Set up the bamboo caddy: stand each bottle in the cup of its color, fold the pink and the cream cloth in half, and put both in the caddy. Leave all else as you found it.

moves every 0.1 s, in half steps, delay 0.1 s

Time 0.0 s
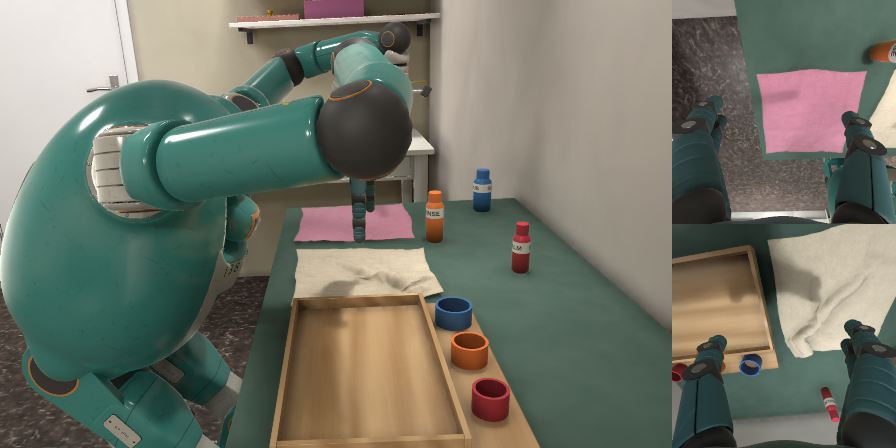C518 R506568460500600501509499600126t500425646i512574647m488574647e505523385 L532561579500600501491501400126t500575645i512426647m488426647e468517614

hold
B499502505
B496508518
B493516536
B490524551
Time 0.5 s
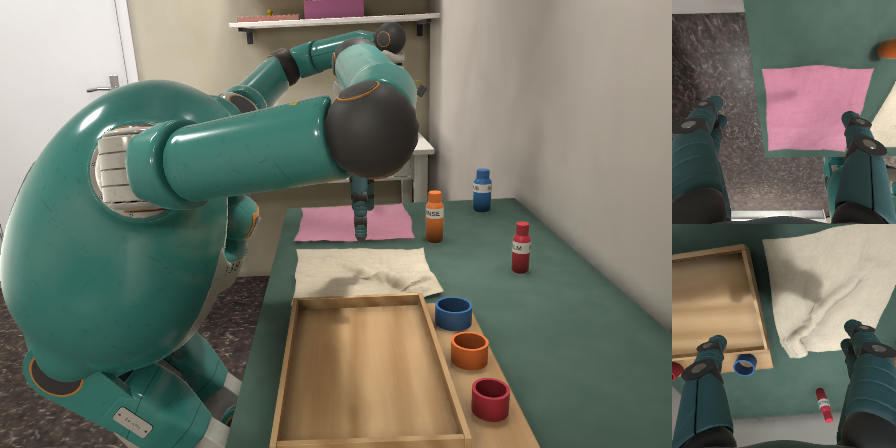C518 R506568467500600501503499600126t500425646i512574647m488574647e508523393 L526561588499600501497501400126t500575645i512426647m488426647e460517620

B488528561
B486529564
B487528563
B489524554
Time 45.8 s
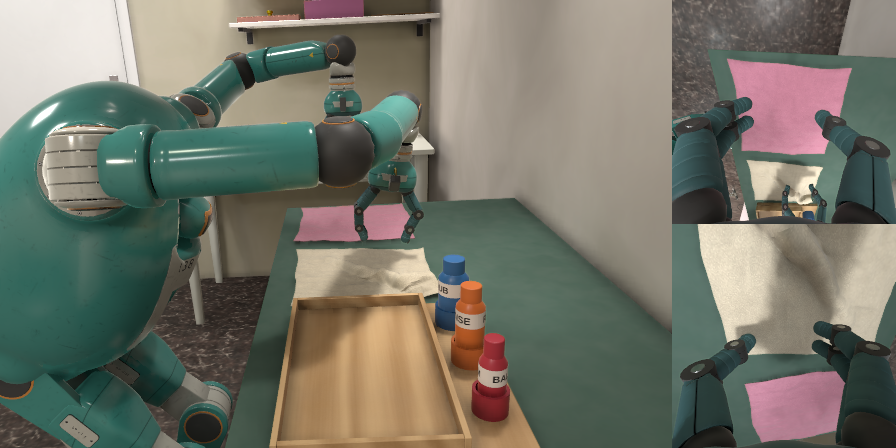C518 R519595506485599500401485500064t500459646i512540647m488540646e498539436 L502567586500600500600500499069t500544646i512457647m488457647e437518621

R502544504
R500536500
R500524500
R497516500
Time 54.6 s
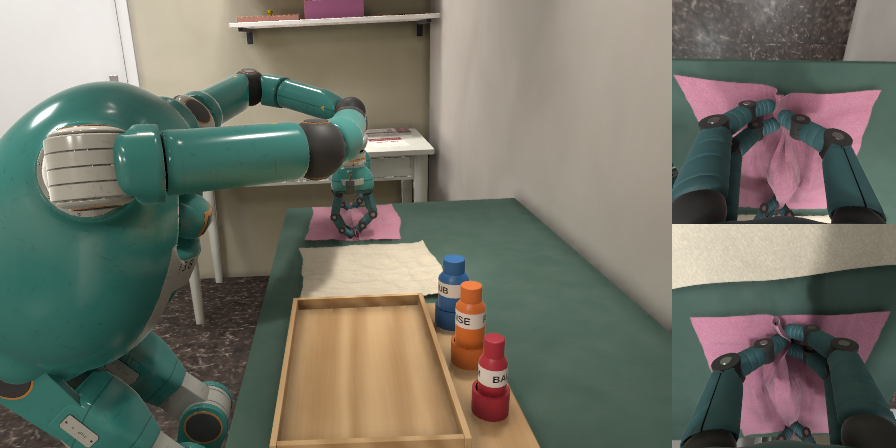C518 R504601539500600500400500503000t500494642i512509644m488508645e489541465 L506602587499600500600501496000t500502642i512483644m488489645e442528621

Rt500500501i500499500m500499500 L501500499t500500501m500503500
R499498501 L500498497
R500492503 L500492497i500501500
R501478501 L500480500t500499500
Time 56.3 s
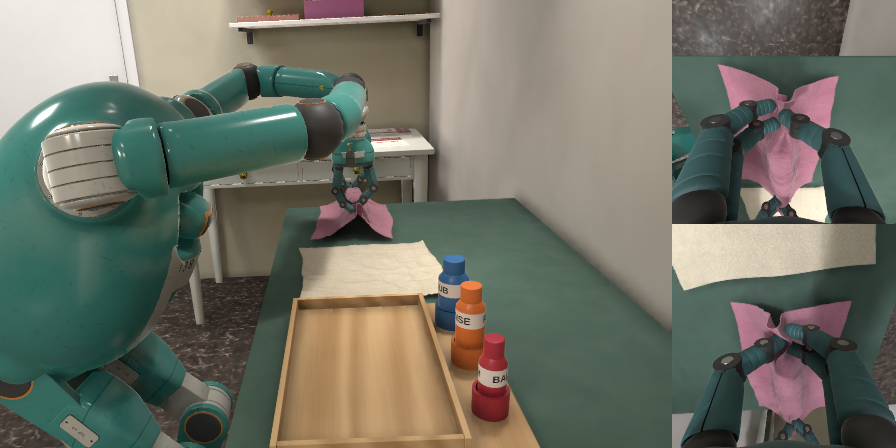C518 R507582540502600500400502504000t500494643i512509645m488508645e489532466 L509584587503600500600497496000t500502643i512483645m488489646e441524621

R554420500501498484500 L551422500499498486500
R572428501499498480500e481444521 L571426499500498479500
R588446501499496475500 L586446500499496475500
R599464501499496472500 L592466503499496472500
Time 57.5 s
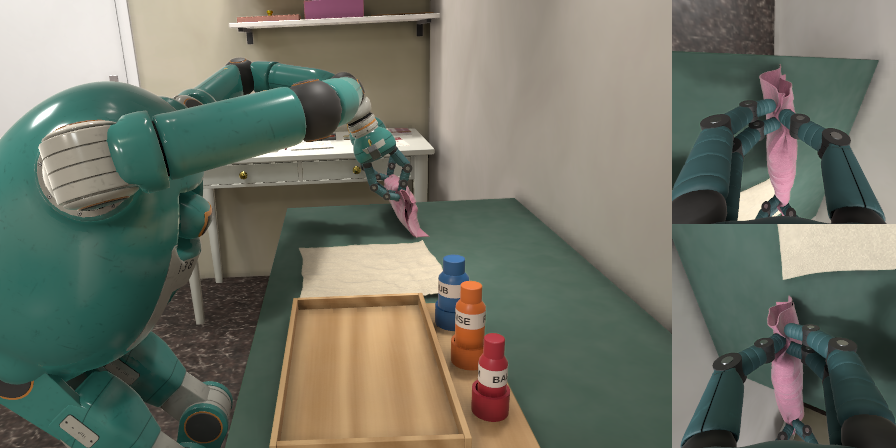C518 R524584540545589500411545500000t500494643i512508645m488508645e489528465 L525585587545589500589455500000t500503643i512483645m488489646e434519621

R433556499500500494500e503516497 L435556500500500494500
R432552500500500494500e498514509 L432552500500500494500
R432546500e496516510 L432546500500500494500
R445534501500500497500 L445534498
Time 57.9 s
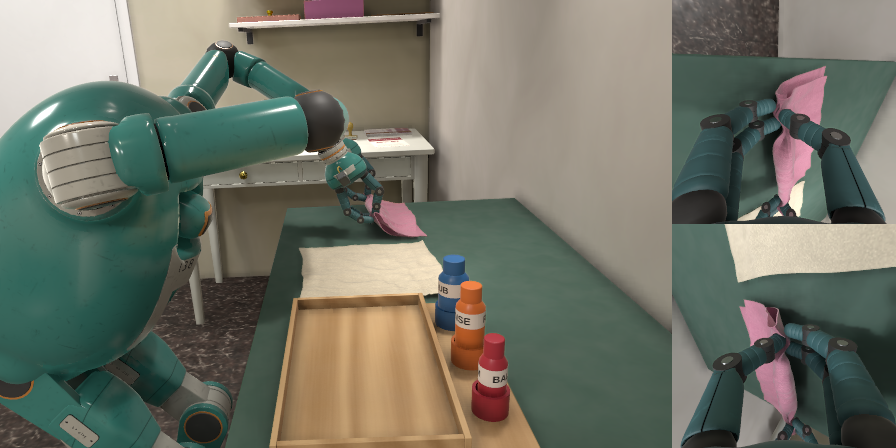C518 R510595540549587500413549500000t500494643i512508645m488508645e489532465 L510596587549587500587451500000t500503643i512483645m488489646e425508619

R462522500 L460522499499500499500
R479512500 L480510501
R492504500 L494504500
hold
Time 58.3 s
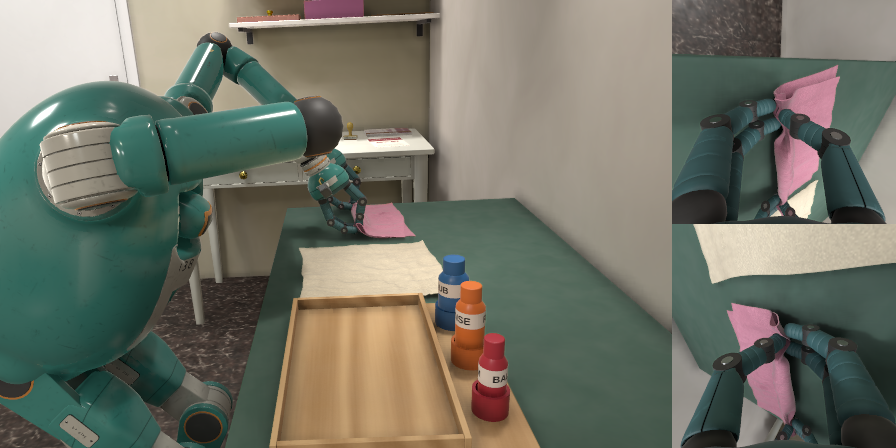C518 R504598540550587500413550500000t500494643i512508645m488508645e489533466 L505599587550587500587450500000t500503643i512483645m488489646e423505618

L500500500
Rm500499500 Lt500499500
R500498500t500497501i500503501m500503501 Lt500504501i500498501m500499500
R500496500t500488502i500510501m500511501 L500498500t500515502i500495501m500492501
Rt500481502i500516501m500516501 Lt500521502i500492501m500486501
Rt500483501i500514501m500515501 L500498500t500519501i500493501m500487501
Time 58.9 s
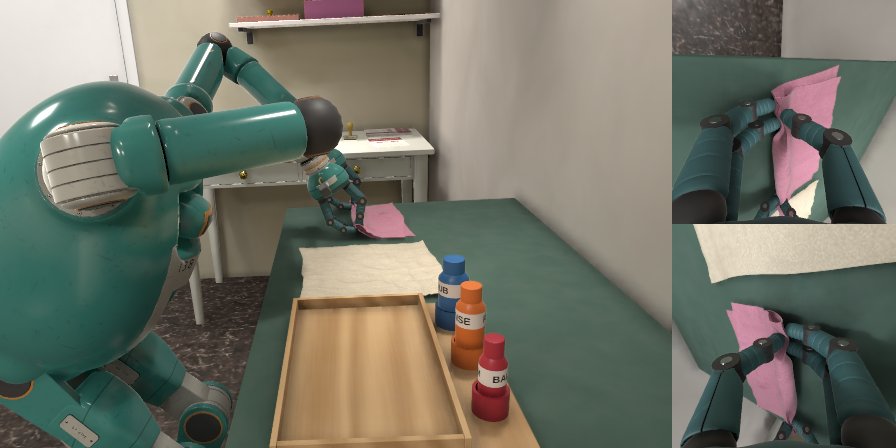C518 R504597540549587500413549500016t500484645i512516646m488516646e489533466 L505599587550587500587450500017t500515645i512479646m488483647e422505618

Lt500512500
Rm500504500 Lm500496500
Ri500502500
hold
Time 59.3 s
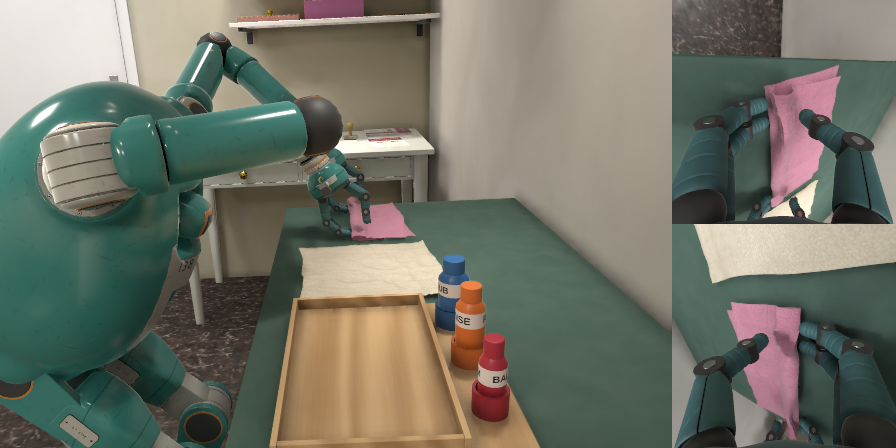C518 R504597540549587500413549500035t500473645i512525647m488525647e489533466 L505599587550587500587450500035t500527645i512475647m488474647e422505618

hold
R497480497t500492500i500508500m500509500 L500480497501500501500t500508500i500491500m500492500
R494460489500500506500t500483500i500517500m500517500 L500458492502500504500t500516500i500483500m500484500
R493444469501500511500i500516500m500516500 L497442473500500508500t500516500i500484500m500484500
R493438448501500514500 L496436453498500514500
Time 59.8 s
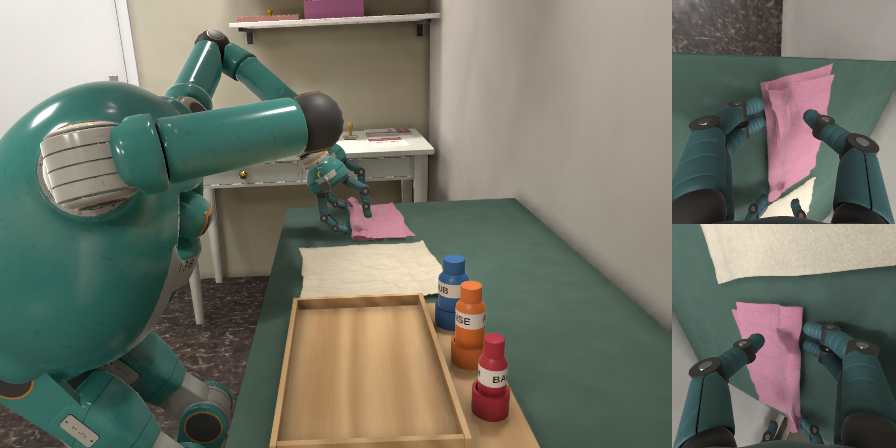C518 R503592538547588500412547500056t500463646i512535647m488536647e490529463 L504593586548588501588452500055t500537646i512464647m488465647e421502616

R499452426499500516500 L501450431499500518500
R507474409498500520500 L506470413501500520500
R511492405498500520500e526494400 L508488408498500520500
R512498400498500520500 L512496406498498520500e628638508
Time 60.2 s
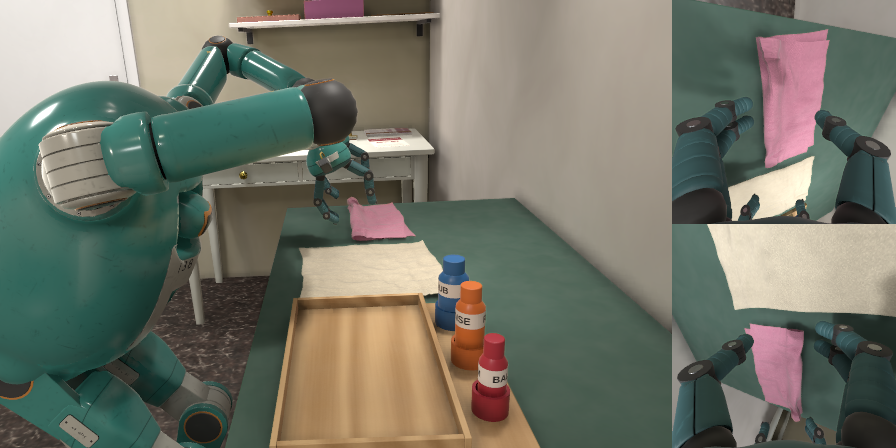C518 R504583521535593501407535500069t500457645i512542647m488542647e496526444 L505584569536593500593464500069t500544645i512458647m488457647e434518621

R511500399498500520500 L512498403501498520500e643624476
R512500397500500521500 L514498399502500518500e641590449
R512502397500500521500 L511502399501500520500e627562432
R512500397499500518500 L509500398501500520500
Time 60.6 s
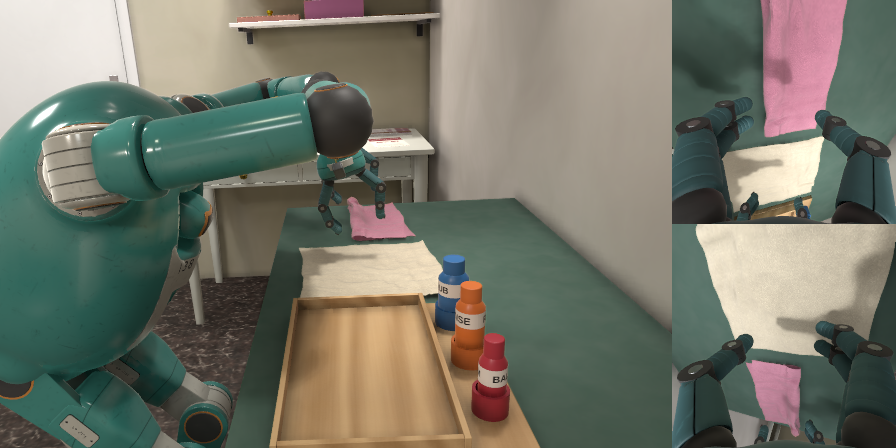C518 R506583499521598501402521499069t500457645i512542647m488542647e498527420 L507583548522598500598478501069t500544645i512458647m488457647e463539612

R514500399499500518500 L506500398501500520500e601522416
R514502399498500520500 L505504399501500520500e585502415
R511502407498498517500 L506506408499500518500e567488423
R509506419499498516500 L506510419499500516500e553490429
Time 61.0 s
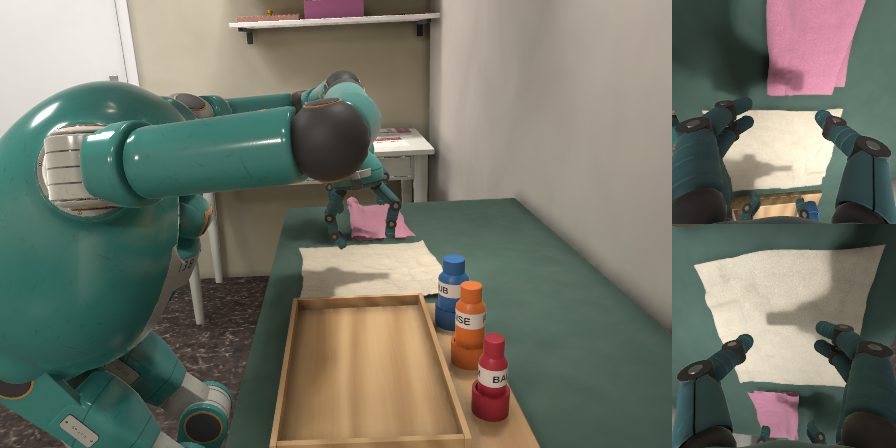C518 R509583475506600501400506498069t500457645i512542647m488542647e493529400 L508584524506600501600494501069t500544645i512458647m488457647e483541593

R506512443499500513500 L504516445498500511500e533502452
R504518469499500507500 L502522474497500506500
R502514489 L501516493
L500506497500500500500
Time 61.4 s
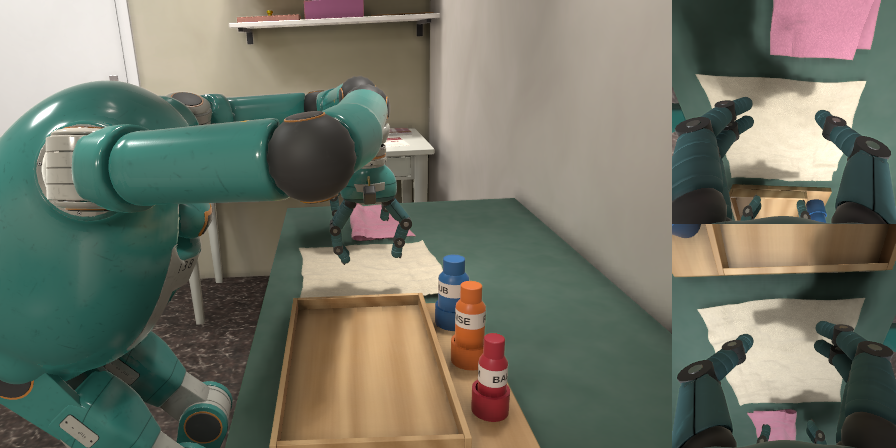C518 R510586466500600500400500498069t500457645i512542647m488542647e491531393 L509587516500600500600500501069t500544645i512458647m488457647e487542586

hold
hold
hold
hold
hold
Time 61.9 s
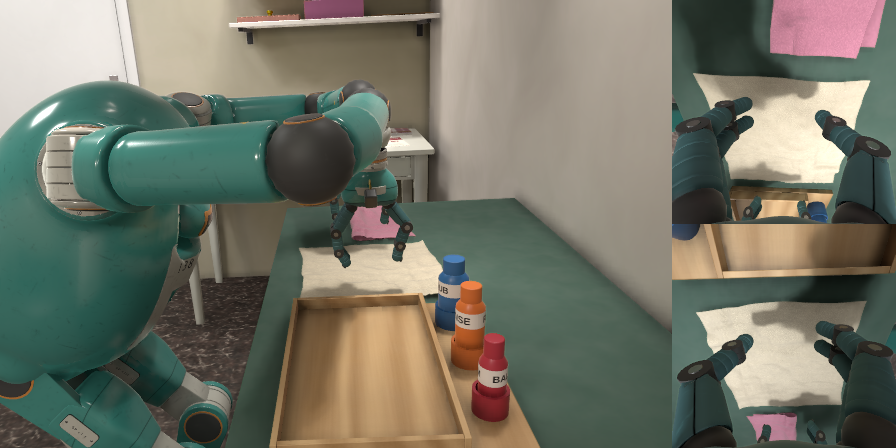C518 R510586466500600500400500498069t500457645i512542647m488542647e491531393 L509587516500600500600500501069t500544645i512458647m488457647e487542586

R503510500 L500510500
R507528501 L503528500499498501500
R509548502499498501500 L507548498499496501500
R510560504499496501500 L507560498
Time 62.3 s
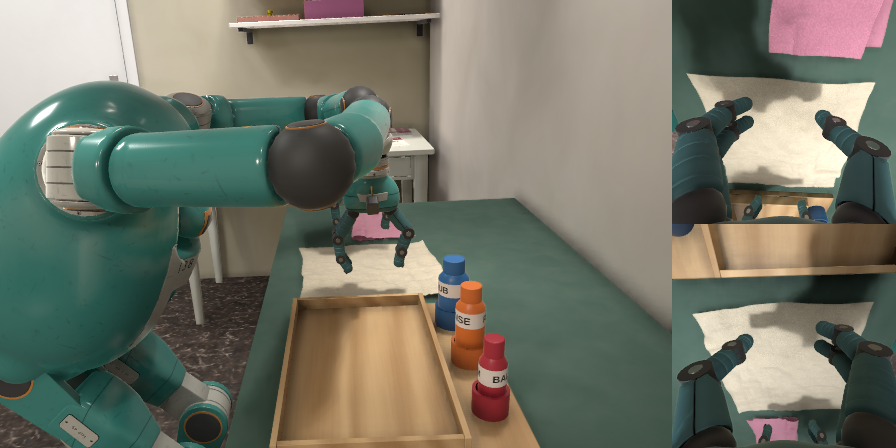C518 R511593467499600500400499497069t500457645i512542647m488542647e491534394 L510595516500600500600500503069t500544645i512458647m488457647e487545586

R509560502 L504560498500498500500
R504548501 L501548499
R500532500 L501530499
R500518500 L500518500
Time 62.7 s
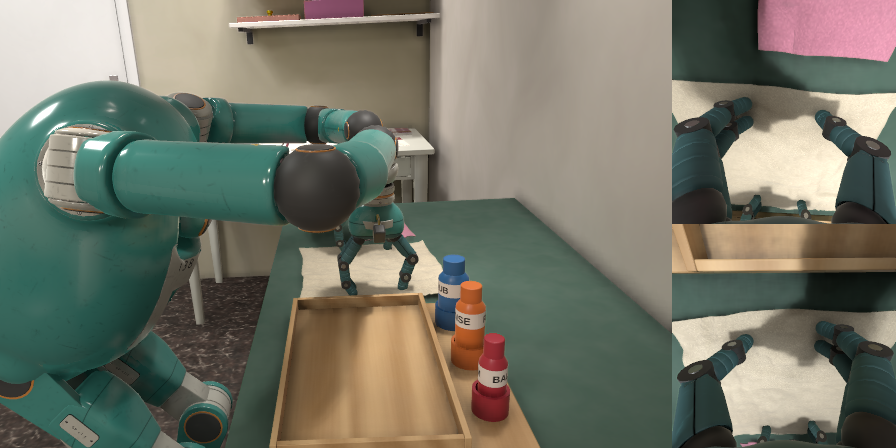C518 R512601467499600500400499496069t500457645i512542646m488542646e492539395 L510602515499600500600501504070t500544645i512457646m488457647e487550586

R501514499 L500514500
R501510499m500501501 L500510500
R500506500i500501501m500501501 L500506500i500499501
Rm500501501
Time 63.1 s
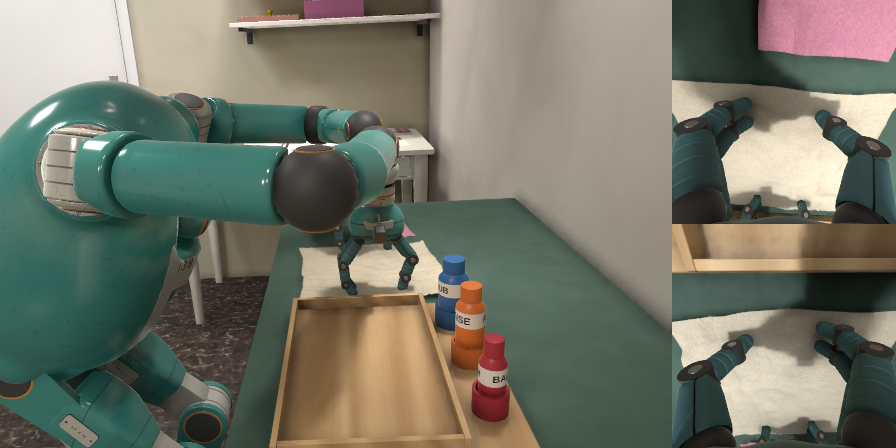C518 R512601467499600500400499496069t500457645i512542646m488542646e492539395 L510602515499600500600501504070t500544645i512457646m488457647e487550586

R500504500i500501501 L500504500
Rt500499501
Rt500499500
Lt500500501
R499506499501500499500m500501500
hold
Ri500502500m500502500
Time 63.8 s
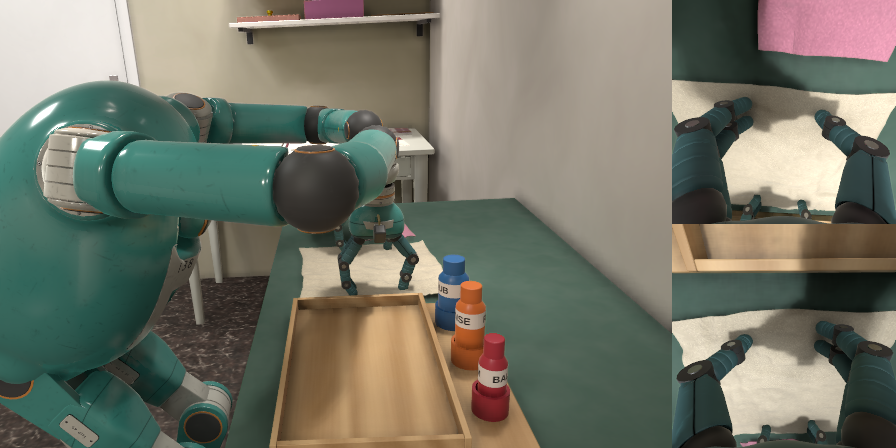C518 R512600467499600500400499496070t500456645i512542647m488542647e492539394 L510601515500600500600500504069t500544646i512457647m488457647e487550586

R500506500t500508500i500493500m500493500 Lt500493500i500507501m500507500
R500504500t500512500i500488500m500488500 L500504497t500489500i500512500m500512500
R501504501t500512500 Lt500489499m500512500
R501504501t500512500i500488500m500488500 Lt500488500i500499500m500512500
Rt500512500i500488500m500501500 Lt500487500m500512500
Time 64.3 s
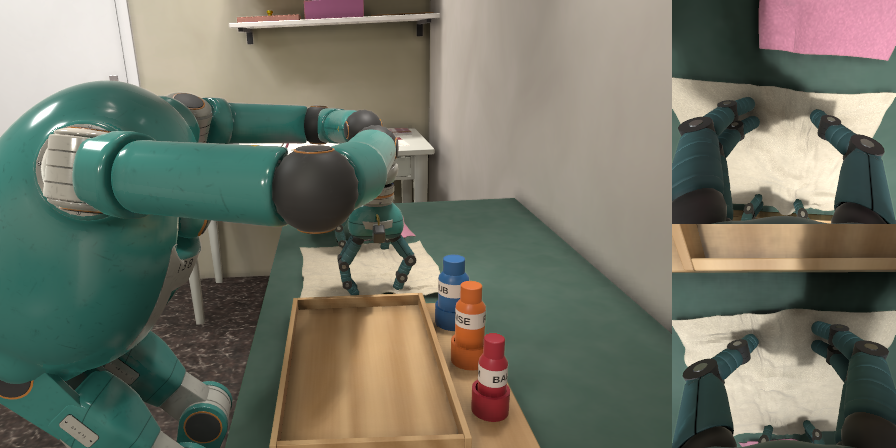C518 R512600467498600500400498495054t500466646i512536647m488538647e492539394 L510601515500600500600500504054t500536646i512462647m488467647e487550586

Rt500512500i500488500 L501506499t500487500i500496500m500513500
Rt500512500i500495500 Lt500499499m500513500
Rt500513500i500499499 L496506499m500513500
Rt500502499i500495499m500496500 Lt500492498i500505500m500502499
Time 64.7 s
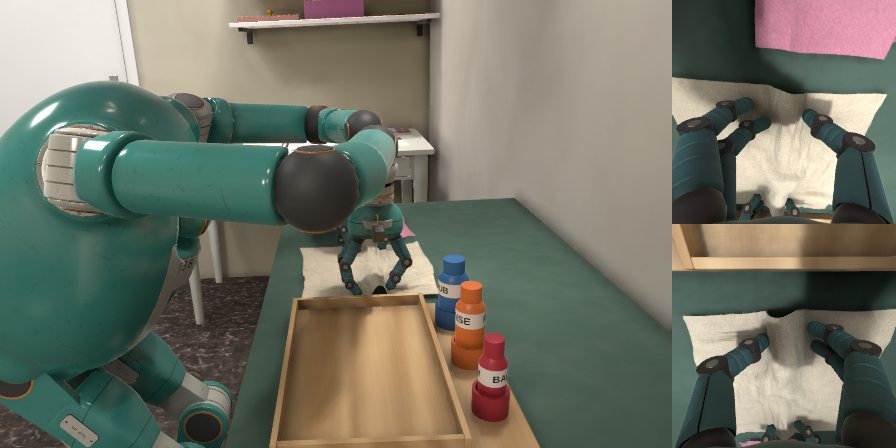C518 R512600467498600500400498496039t500480646i512533647m488539647e492539395 L510601515500600500600500504043t500530646i512459647m488481647e487550586

Rt500506497i500489498m500490499 Lt500484496i500509499m500505497
Rt500511495i500484497m500485498 Lt500480494i500513498m500508495
R503504500t500513495i500484497m500484498 Lt500485495i500514498m500508496
Ri500488498 Lt500491498i500513499m500507498
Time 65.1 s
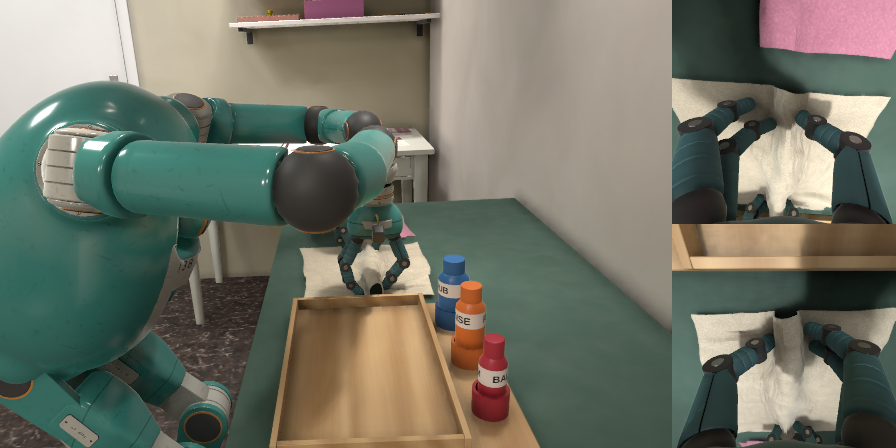C518 R512601467499600500400499496022t500489643i512523645m488532646e492539394 L510602515499600500600501503021t500514641i512465646m488488644e487550586

R503504500t500507498i500492499m500488498 L501504501t500495499i500510499m500505499
Rt500505499i500494499m500490498 Lt500496500i500509499m500505500
Rt500505499i500495499m500491498 Lt500496500i500510499m500504500
Rt500504499i500495499m500493499 Lt500496500i500510499m500504500
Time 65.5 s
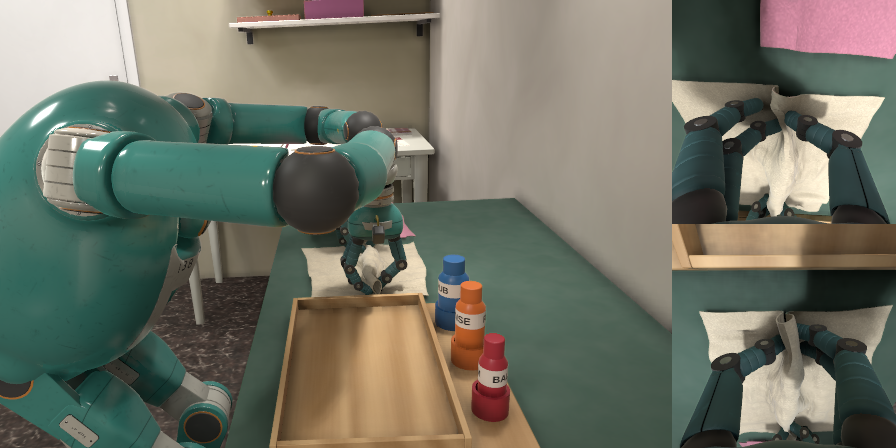C518 R512601467499600500400499496002t500497640i512513644m488521644e492540395 L510602515499600500600501504009t500508640i512470645m488493643e487550586

Rt500504499m500494499 Lt500496499i500510499m500505499
Rt500504499i500495499 Lt500495499i500510499m500506499
Rt500504499
Rt500502500i500496499m500498500 Lt500497499i500505499m500505499
